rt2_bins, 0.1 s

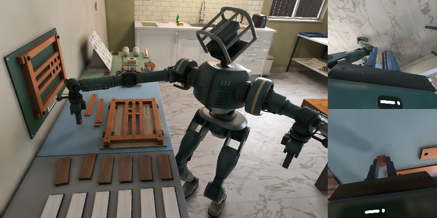R 558 -540 48, 1 0 -100, -65 -76 -1, 21. L 260 418 131, 0 0 -100, 100 -5 0, 28. Base. Camera 1062 399 712, -69 -51 -50, -62 79 5

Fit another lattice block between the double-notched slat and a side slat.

0 120 140 133 128 128 128 227 128 128 128 128 128 128 191 128 128 128
